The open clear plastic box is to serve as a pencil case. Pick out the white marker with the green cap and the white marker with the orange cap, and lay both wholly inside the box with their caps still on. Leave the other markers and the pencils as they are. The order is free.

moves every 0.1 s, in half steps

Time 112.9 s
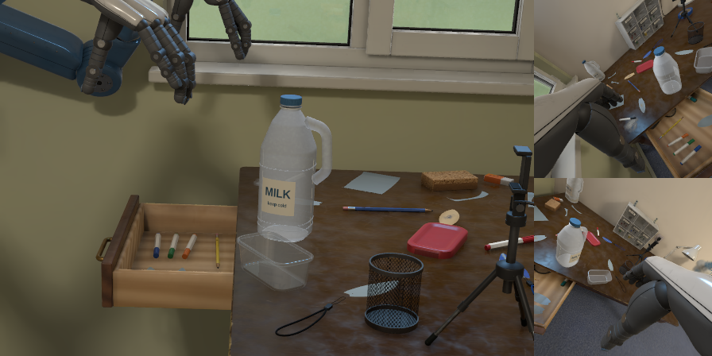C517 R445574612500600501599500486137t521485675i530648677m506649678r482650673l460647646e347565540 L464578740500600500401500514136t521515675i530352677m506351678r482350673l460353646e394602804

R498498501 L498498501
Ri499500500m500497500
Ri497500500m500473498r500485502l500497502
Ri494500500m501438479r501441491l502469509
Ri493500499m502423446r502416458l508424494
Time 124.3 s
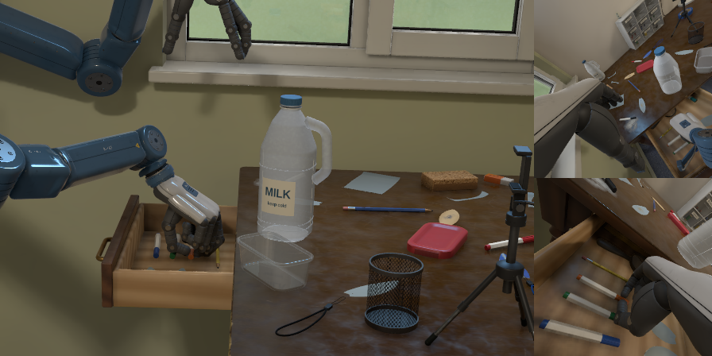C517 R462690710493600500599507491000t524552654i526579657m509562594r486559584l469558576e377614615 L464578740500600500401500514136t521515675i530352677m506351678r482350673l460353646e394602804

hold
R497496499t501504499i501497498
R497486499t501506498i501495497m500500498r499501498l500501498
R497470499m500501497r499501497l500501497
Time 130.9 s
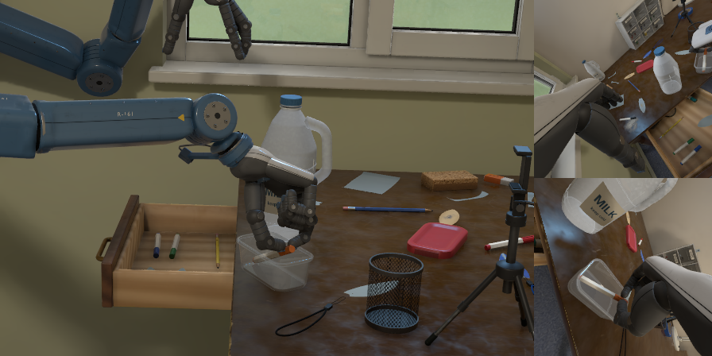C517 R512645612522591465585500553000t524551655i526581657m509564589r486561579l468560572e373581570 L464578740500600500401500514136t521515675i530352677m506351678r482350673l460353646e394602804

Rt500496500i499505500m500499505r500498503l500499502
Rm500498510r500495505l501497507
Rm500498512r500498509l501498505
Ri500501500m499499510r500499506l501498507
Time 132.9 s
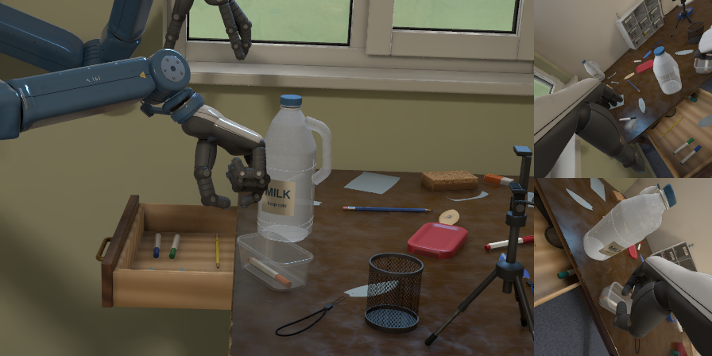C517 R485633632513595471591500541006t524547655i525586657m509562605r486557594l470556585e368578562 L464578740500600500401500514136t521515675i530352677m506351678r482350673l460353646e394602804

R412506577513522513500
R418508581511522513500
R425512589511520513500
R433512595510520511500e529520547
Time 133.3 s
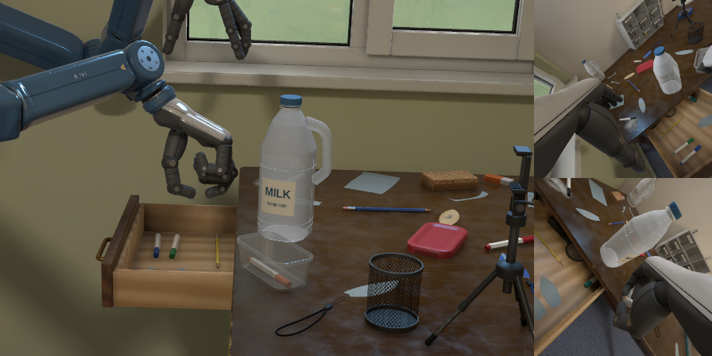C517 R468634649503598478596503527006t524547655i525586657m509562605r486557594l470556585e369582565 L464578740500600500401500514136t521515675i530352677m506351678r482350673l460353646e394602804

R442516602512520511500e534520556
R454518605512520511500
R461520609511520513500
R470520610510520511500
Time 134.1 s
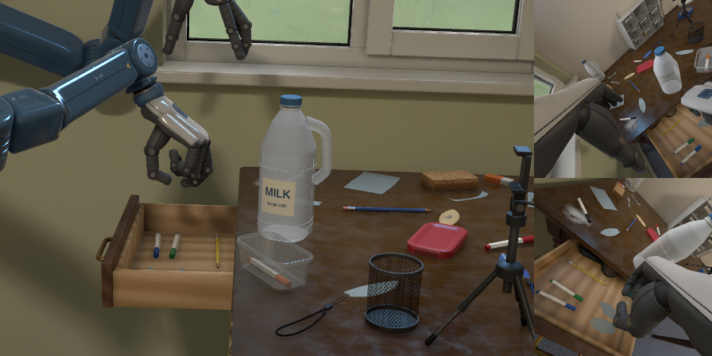C517 R453644693485599497599515500006t524547655i525586657m509562605r486557594l470556585e381593593 L464578740500600500401500514136t521515675i530352677m506351678r482350673l460353646e394602804

R479562587506512504500e509542575
R484580571504506501500e501546563
R489596548e490550544
R492606526e483552529
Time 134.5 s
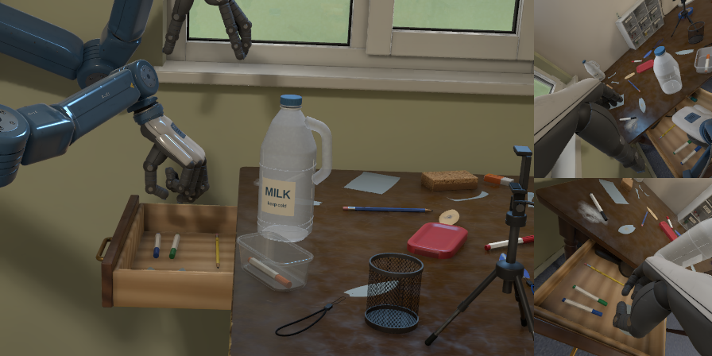C517 R450659709482598500598518495006t524547655i525586657m509562605r486557594l470556585e382601607 L464578740500600500401500514136t521515675i530352677m506351678r482350673l460353646e394602804

R495604510e481550517
R496594501e480544511
R499576496
R498556494
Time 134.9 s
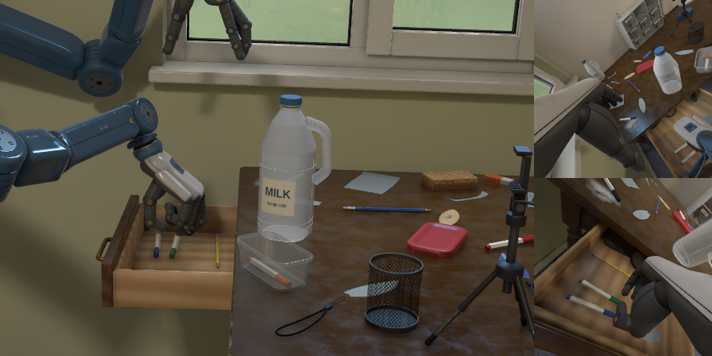C517 R449679711482598500598518495006t524547655i525586657m509562605r486557594l470556585e379610610 L464578740500600500401500514136t521515675i530352677m506351678r482350673l460353646e394602803

R498534494
R497514497
hold
hold
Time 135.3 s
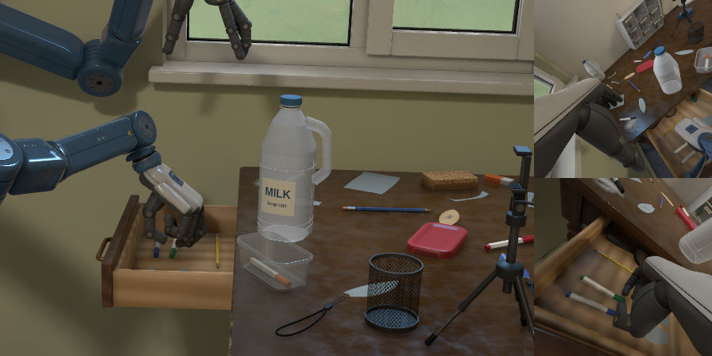C517 R449684710483599501598517496006t524547655i525586657m509562605r486557594l470556585e377612610 L464578740500600500401500514136t521515675i530352677m506351678r482350673l460353646e394602804

hold
hold
R499496498
R501496497
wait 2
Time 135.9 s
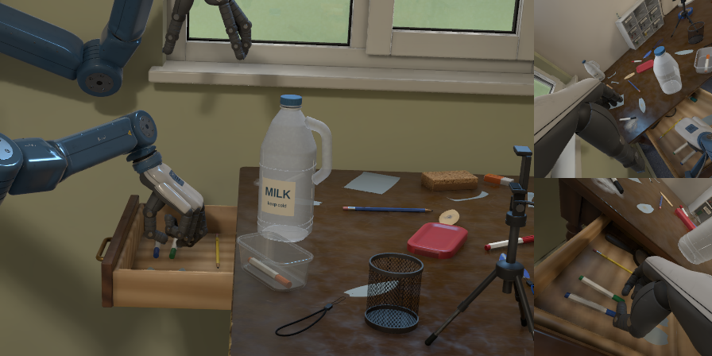C517 R450683710483599501598517495006t524547655i525586657m509562605r486557594l470556585e377612610 L464578740500600500401500514136t521515675i530352677m506351678r482350673l460353646e394602804

hold
R501508497499498498500
R505518496501496497500
R505524496501494496500
R503520497
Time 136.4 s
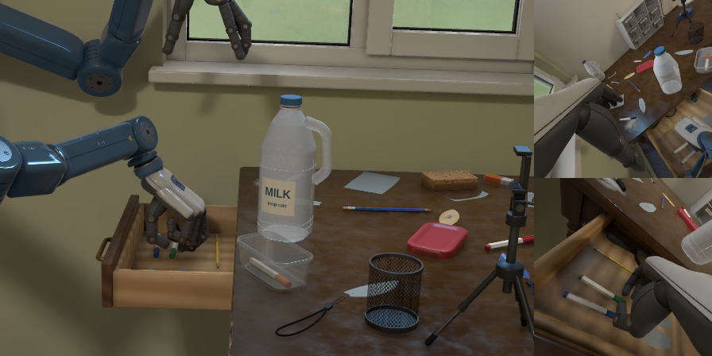C517 R451687709484599500599516498006t524547655i525586657m509562605r486557594l470556585e377613609 L464578740500600500401500514136t521515675i530352677m506351678r482350673l460353646e394602804

R500514500501496496500
R497510499
R497504499
hold
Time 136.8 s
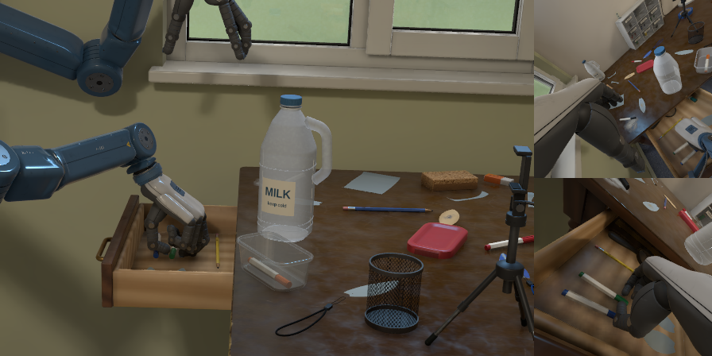C517 R451689709486599500599514500006t524547655i525586657m509562605r486557594l470556585e376614609 L464578740500600500401500514136t521515675i530352677m506351678r482350673l460353646e394602804

hold
hold
hold
R497500499
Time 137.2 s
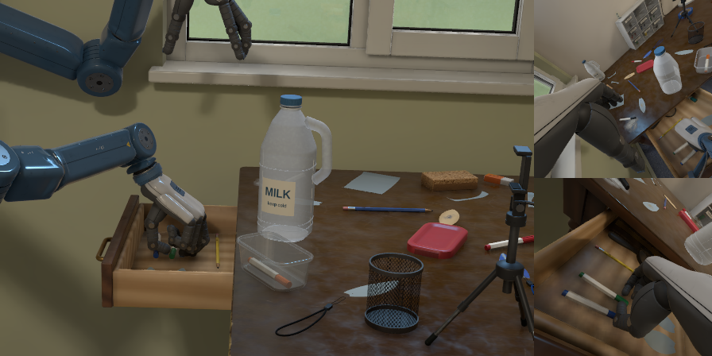C517 R451689710486599500599514500006t524547655i525586657m509562605r486557594l470556585e376614609 L464578740500600500401500514136t521515675i530352677m506351678r482350673l460353646e394602804

R497504499
R497498499
hold
hold
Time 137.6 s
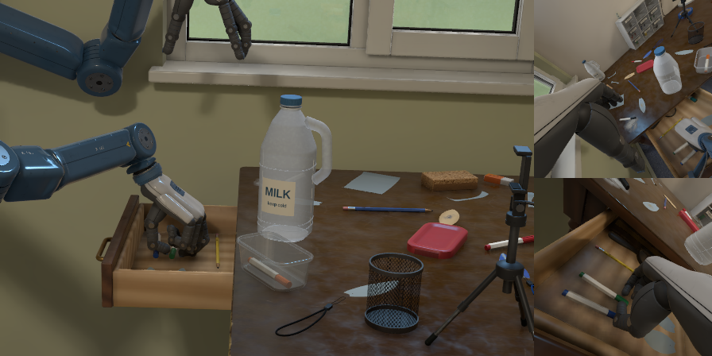C517 R451689710486599500599514500006t524547654i525586657m509562605r486557594l470556585e376615609 L464578740500600500401500514136t521515675i530352677m506351678r482350673l460353646e394602804

hold
hold
hold
hold
Rt500504500i500496500
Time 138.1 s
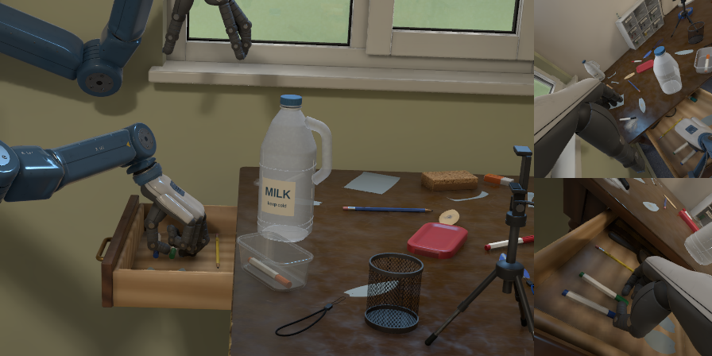C517 R451689710486599500599514500006t524547654i525586657m509562605r486557594l470556585e376615609 L464578740500600500401500514136t521515675i530352677m506351678r482350673l460353646e394602804

Rt500505500i500495500
hold
Rt500503500i501495500
Rt500498501i500498500
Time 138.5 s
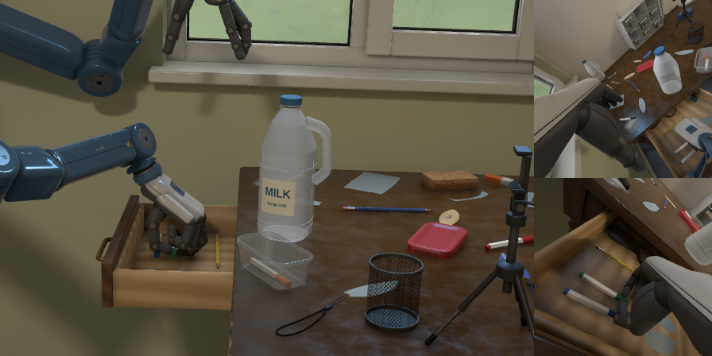C517 R451689710486599500599514500000t524552655i526581657m509562605r486557594l470556585e376614609 L464578740500600500401500514136t521515675i530352677m506351678r482350673l460353646e394602804

Rt500500499i500498498m500500499r500500499l500500499
Rt500501498i500498498m500500496r500500496l500500496
Rt501504499i501497499m500500495
R504498499501500496500i500498500m500500495r500500496l501501496
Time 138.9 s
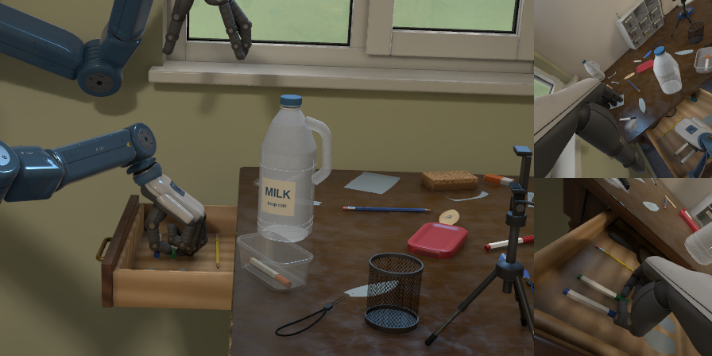C517 R451689710486599500599514500000t524551654i526580656m509562601r486557590l470556581e376615609 L464578740500600500401500514136t521515675i530352677m506351678r482350673l460353646e394602804

R508500499501500491500m500500496r500500496l501501496
R510502499501500489500m500500496r500500496
R509502497499500492500m500500496r500501497l500501497
R506504498500500494500m500501497r499501498
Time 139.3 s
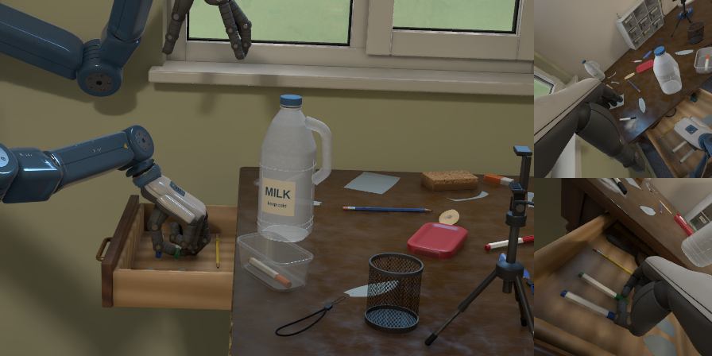C517 R454690710492600500600508500000t525552655i526580656m509562596r486557586l470557577e375615609 L464578740500600500401500514136t521515675i530352677m506351678r482350673l460353646e394602804

R504504499
R499504498m500500499r499502498l500500499
hold
hold
R499502498
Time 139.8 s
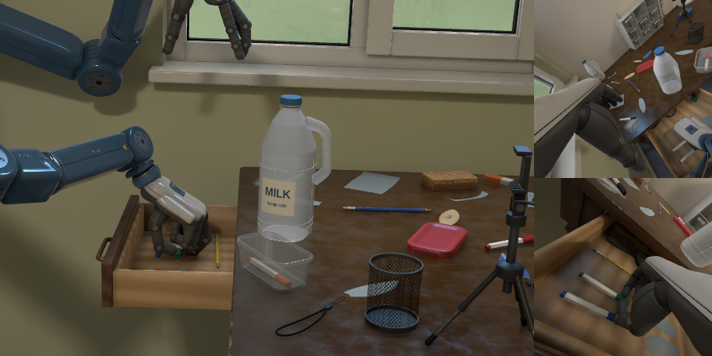C517 R454690710493600501600507500000t525551654i526580656m509562594r485559584l469558576e375615609 L464578740500600500401500514136t521515675i530352677m506351678r482350673l460353646e394602804

R499496498t500504498i501496498m500500499r500501499l501500499
R499486498t500505498i501495498m500501497r500501498l501501498
R499470498t501506497r500501497l500501497
R499450498m500501497r500501497
